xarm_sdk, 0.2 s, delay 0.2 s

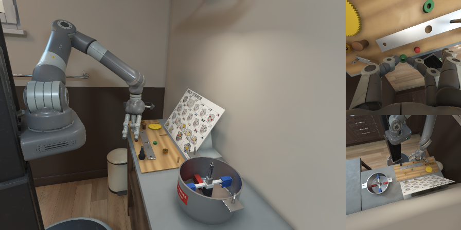R 450 78 64, 0 0 -100, -64 -77 0, 16, tips 0 -22 176, 30 103 173, 0 18 177, -30 107 171. Camera 24 -788 525, 58 73 -36, 80 -59 9
arm.set_servo_cartesian([449.7, 77.5, 63.6, -180.0, -0.2, -39.7])
arm.set_gripper_position(90)
arm.move_thumb(0.0, -21.7, 175.8)
arm.move_index(30.3, 102.9, 173.1)
arm.move_middle(0.0, 17.7, 177.4)
arm.move_ring(-30.3, 106.6, 170.9)

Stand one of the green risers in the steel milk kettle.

arm.set_servo_cartesian([447.9, -19.3, 105.9, -180.0, -0.1, -39.7])
arm.set_gripper_position(9)
arm.move_thumb(0.0, -14.9, 173.0)
arm.move_index(30.3, 100.1, 174.5)
arm.move_middle(0.0, 8.2, 174.1)
arm.move_ring(-30.3, 99.8, 174.3)
